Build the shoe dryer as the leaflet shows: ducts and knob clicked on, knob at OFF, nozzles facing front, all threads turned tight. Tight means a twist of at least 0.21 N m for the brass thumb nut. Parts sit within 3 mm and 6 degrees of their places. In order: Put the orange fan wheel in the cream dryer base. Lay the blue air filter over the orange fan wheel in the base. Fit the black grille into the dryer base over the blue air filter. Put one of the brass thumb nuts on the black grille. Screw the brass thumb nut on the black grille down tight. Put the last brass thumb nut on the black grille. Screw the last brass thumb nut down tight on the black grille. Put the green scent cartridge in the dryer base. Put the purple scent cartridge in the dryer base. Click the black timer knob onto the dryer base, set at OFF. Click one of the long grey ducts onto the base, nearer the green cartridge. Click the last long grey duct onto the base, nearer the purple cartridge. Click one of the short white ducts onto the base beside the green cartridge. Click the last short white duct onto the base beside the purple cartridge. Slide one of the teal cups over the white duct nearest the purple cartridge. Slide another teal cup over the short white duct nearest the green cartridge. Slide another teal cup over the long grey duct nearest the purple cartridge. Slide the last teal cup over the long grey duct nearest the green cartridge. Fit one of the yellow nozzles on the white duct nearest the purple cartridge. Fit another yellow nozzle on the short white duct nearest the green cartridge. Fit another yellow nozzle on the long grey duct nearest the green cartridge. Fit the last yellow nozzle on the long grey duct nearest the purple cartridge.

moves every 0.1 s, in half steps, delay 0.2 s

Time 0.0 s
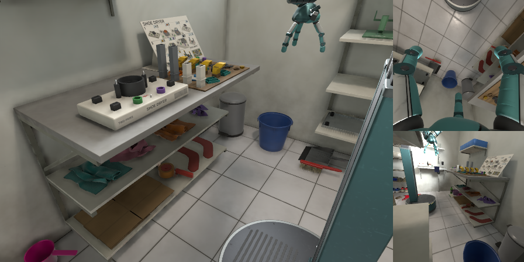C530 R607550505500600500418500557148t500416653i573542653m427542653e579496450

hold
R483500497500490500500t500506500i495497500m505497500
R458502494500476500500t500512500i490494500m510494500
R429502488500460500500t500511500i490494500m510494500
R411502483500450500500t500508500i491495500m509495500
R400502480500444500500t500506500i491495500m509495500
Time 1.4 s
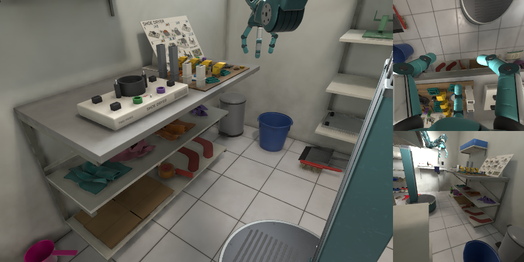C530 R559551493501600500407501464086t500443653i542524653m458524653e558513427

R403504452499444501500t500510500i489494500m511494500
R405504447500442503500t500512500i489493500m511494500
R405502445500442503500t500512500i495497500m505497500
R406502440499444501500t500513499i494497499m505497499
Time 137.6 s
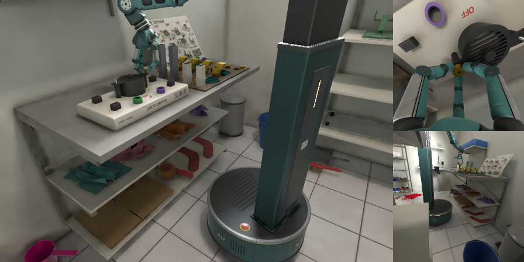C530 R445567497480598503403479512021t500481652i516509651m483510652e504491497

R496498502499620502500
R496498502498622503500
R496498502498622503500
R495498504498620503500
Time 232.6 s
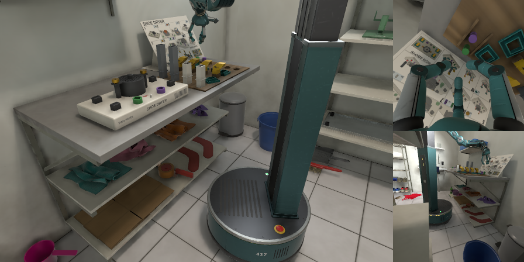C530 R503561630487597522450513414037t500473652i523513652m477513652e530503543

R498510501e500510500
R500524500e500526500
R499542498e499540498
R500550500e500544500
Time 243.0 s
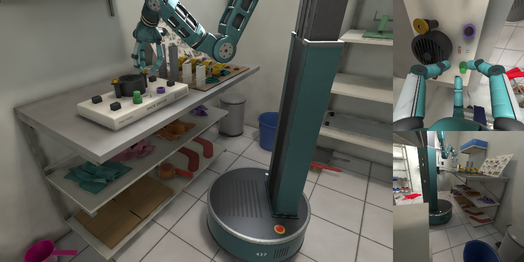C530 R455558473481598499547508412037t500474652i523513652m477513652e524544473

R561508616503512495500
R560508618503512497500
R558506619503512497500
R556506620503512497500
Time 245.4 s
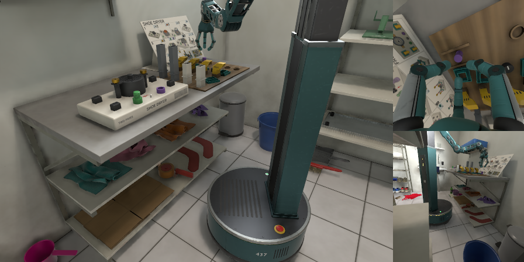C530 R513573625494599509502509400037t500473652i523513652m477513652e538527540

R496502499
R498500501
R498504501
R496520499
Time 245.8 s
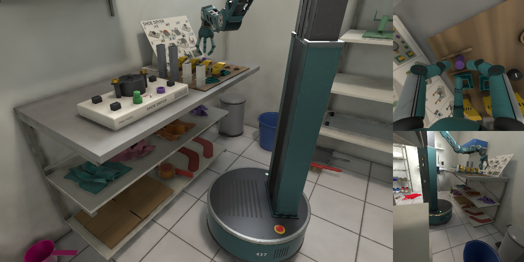C530 R513579626494599510502510401037t500473652i523513652m477513652e538526540

R493536498
R495540497
R498534499
R500520500
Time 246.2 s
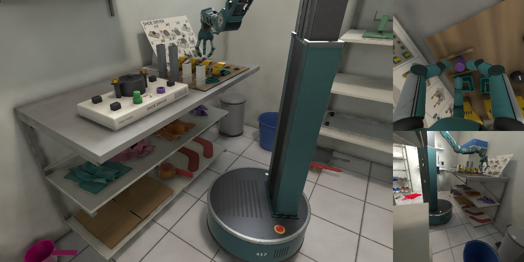C530 R512583626494599510502510401037t500473652i523513652m477513652e538526540

hold
R500500500
hold
Rt500502500i498499500m501499500
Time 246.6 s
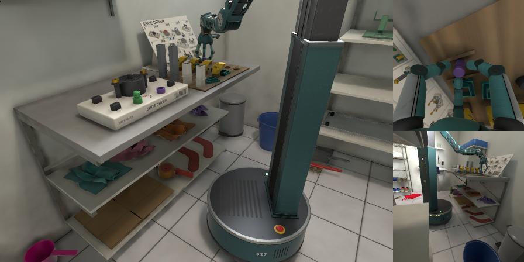C530 R512588626494599510502511401037t500473652i523513652m477513652e538526540

Rt500507500i493496500m506496500
Rt500511500i490494500m509495500
Rt500507500i493496500m507496500
Rt500503499i495497498m505497498
Rt500507496i490494494m510494494
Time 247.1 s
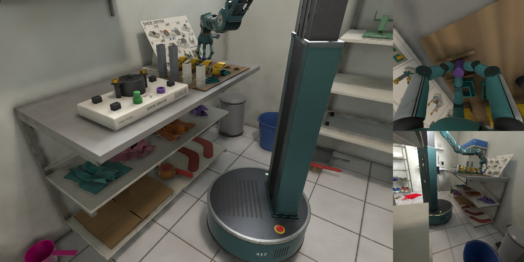C530 R512588626494599510502511401022t500482652i517510653m483510652e538526540

Rt500512494i485491491m515491491
hold
hold
hold
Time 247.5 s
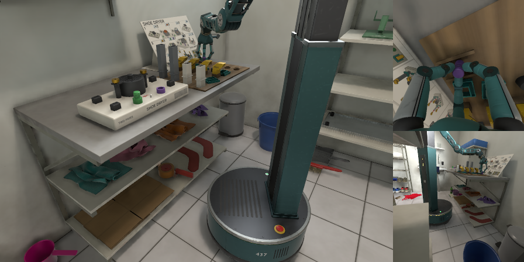C530 R512588626494599510502511401019t500483651i515509652m484509651e538526540

R500494500
R500482500e500482500
R500466500e500464500
R500452500e500456500
R499448498e499458498
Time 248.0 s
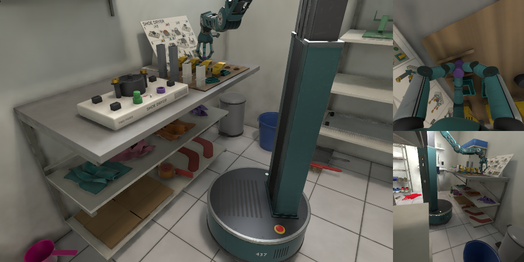C530 R512585626494599510502510401019t500483651i515509652m484509651e538525540

R499450498e500458500
R500462500e500456500
R500478500e501462502
hold
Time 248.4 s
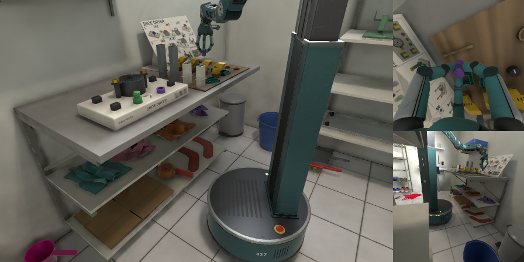C530 R512574626494599511502511401019t500483651i515509652m484509651e538516540

hold
hold
hold
hold
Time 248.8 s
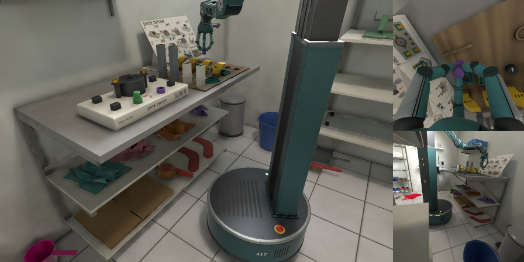C530 R512573626494599510502511401019t500483651i515509652m484509651e537511540

R500468492
R497438480
R490430449500496500500
R484444411500492500500
R478466384500488500500
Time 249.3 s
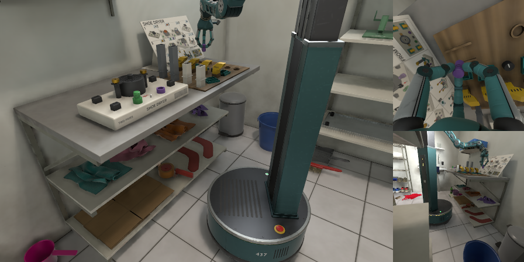C530 R512566624494599511502511401019t500483651i515509652m484509651e538513538

R475486372498488501500
R475496370498488499500
R475498370498486499500
R472500369498486501500
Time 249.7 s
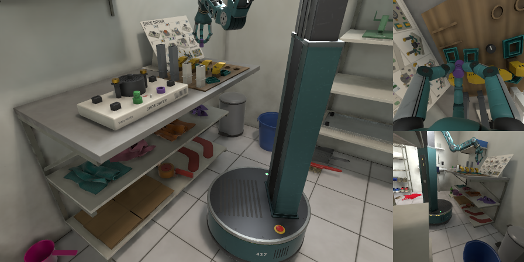C530 R507558602493599511509512401019t500483651i515509652m484509651e540525522

R470500369498488501500
R466498370498488499500
R464496371498486499500
R461498372498486501500
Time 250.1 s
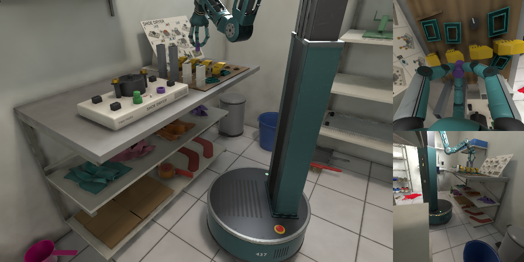C530 R502558578492599511517512402019t500483651i515509652m484509651e543533503

R459498374498486501500
R457498375498486501500
R453498376498486499500
R450498377498486499500
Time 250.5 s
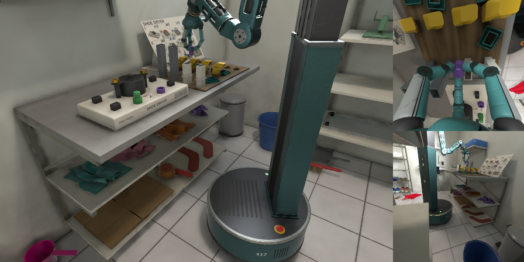C530 R494557547491599510527512405019t500483651i515509652m484509651e549535490

R447498376498486501500
R445498376498486501500
R444496379498486501500
R440496380498486501500
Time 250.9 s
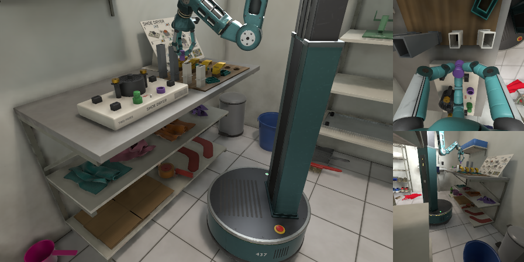C530 R483556521490599509537512408019t500483651i515509652m484509651e550536485

R439500382498486501500
R443520389498486501500
R449542404498488501500
R466560437498492501500
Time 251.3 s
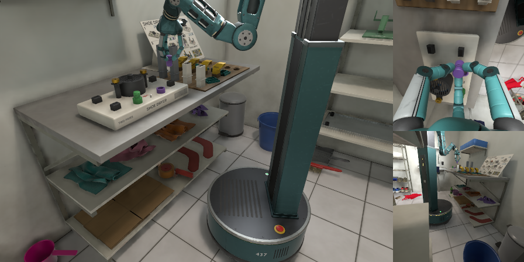C530 R471556495490599508546512412019t500483651i515509652m484509651e542535481

R483564469498496501500
R495544491
hold
hold
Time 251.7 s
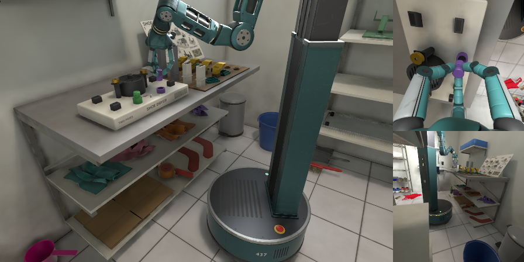C530 R464567481489599507551511415019t500483651i515509652m484509651e539534478

hold
R502514499497498497500
R502526499496498495500
R502526501
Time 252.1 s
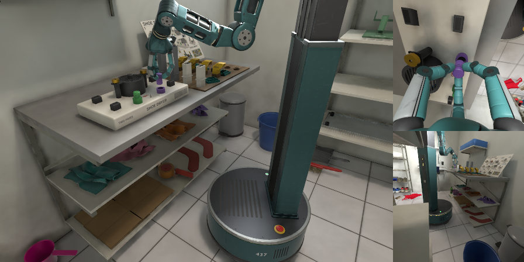C530 R464569481489599506551511415019t500483651i515509652m484509651e540534478

R501522502
R500524500
R499524498
R500516500
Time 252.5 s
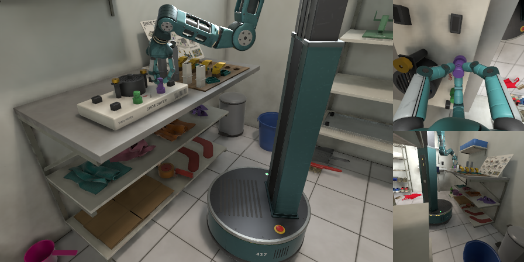C530 R464574481491600505552508415019t500483651i515509652m484509651e540534479

hold
hold
hold
Rt500505498i493496497m507495497
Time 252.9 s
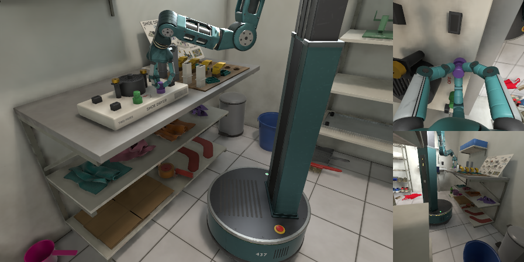C530 R464577481491600505552509415018t500483651i515509651m484509651e541534479

Rt500501500i499500500m501500500
Rt500499500i501500500m499500500
Rt500498500i501501500m499501500
Rt500498499i502501499m499501499
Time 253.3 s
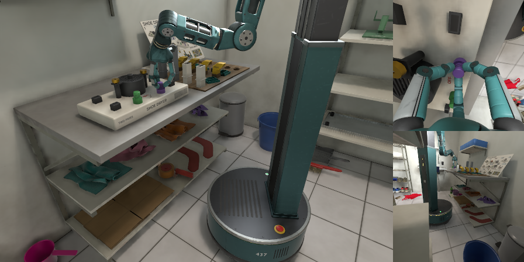C530 R464577481491600505552509415021t500482652i516509652m483510652e541534479

Rt500498500i502501500m498501500
Rt500494500i506503500m495503500
Rt500494501
Rt500495501i504502501
Ri502501501
hold
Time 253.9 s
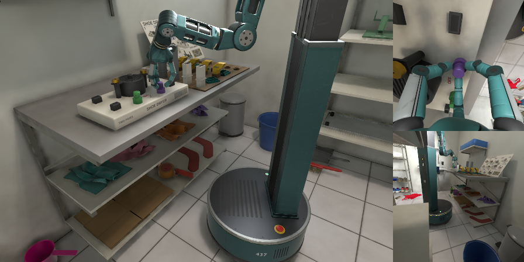C530 R464577481491600505552509415033t500476652i521512652m478513652e541534479

Rt500499500
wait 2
R500478500t500498500i502501500m498501501
R502454501500502500500
R511438518500508500500i502501500m498501500
R521438540498516499500t500499500
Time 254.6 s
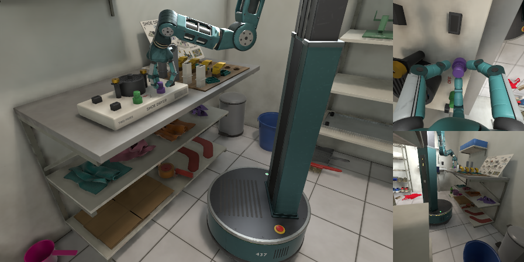C530 R464576481491600505552509415038t500472653i523513653m477514652e541534479

R540460572498530499500
R557484601498540501500
R567496614498546501500
R567498616498546501500
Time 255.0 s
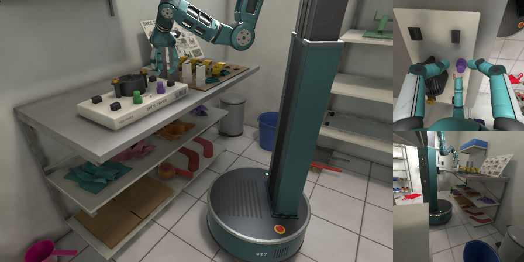C530 R469564489492600504541507409041t500471653i525514653m475515652e541534480

R567498614498548501500
R567498614499548502500
R567498614499548502500
R567498614500546500500
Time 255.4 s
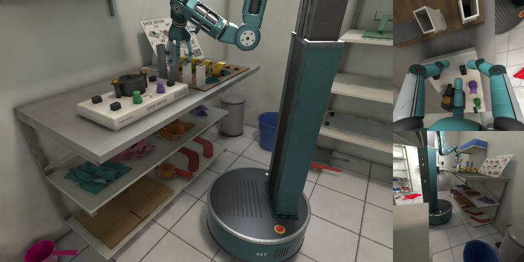C530 R483563513492600504509505400042t500471653i525514653m475515652e548536484

R565498617500546500500
R565498617501546502500
R565498617501548502500
R567498614502548501500
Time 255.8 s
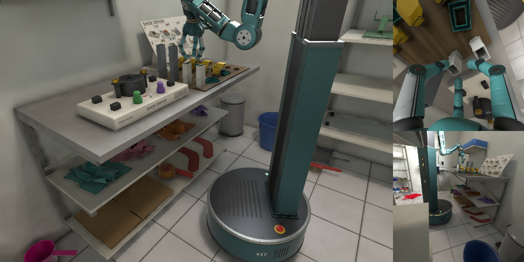C530 R498563538492600505474503403042t500471653i525514653m475515652e548535488

R567498616502548501500
R565500617501546502500
R564514613501546502500
R560534604502542501500
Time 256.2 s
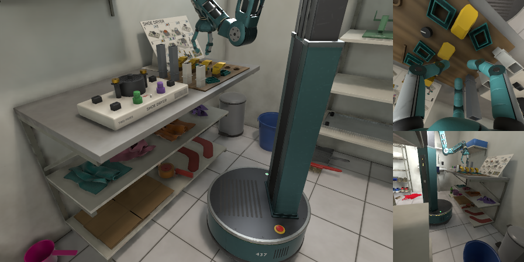C530 R512562562492599507442501418042t500471653i525514653m475515652e545534498

R545568579502532501500
R526592549502520499500
R512588522502510499500
R502566506
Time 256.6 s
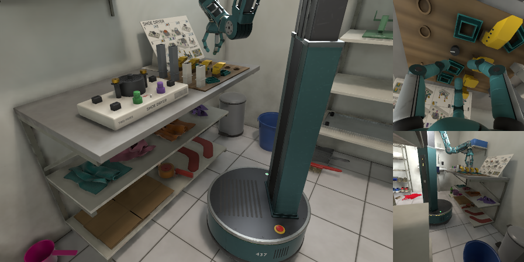C530 R524570584492599508421499439042t500471653i525514653m475515652e543530511

R498536501
R498512501
R500502500
hold
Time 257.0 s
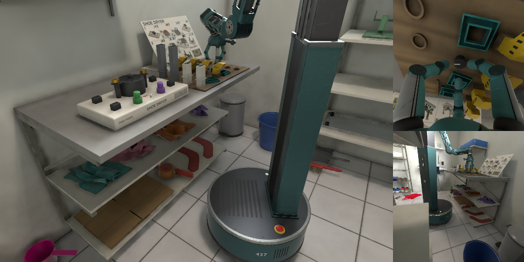C530 R526584586493599509418500442042t500471653i525515653m475515652e544530511

R498502501
R496516499
R493532498500502500500
R495536497
